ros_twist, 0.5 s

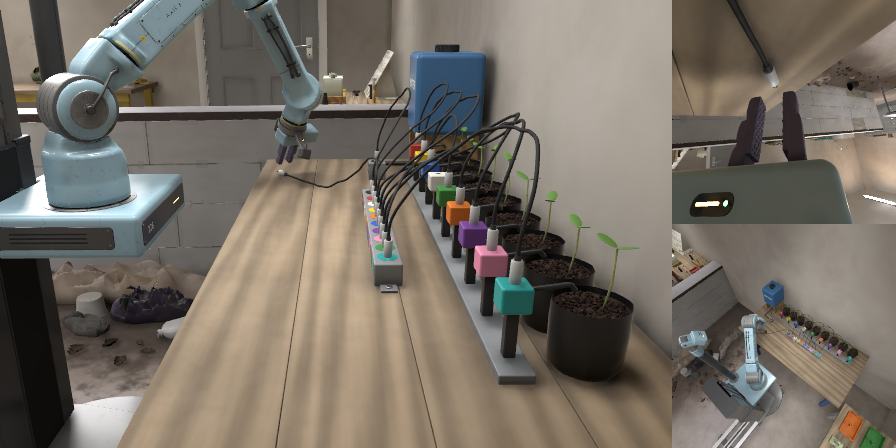R 389 379 49, -32 35 -88, -75 -66 1, 19. Base. Camera 529 -1087 359, 0 95 -31, 100 0 -1

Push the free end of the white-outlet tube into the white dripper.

twist: {linear: {x: -0.004, y: 0.010, z: -0.059}, angular: {x: 0.00, y: 0.01, z: -0.08}}
gripper: {position: 0.019}
cmd_vel: {linear: {x: 0.000, y: 0.000}, angular: {z: 0.000}}
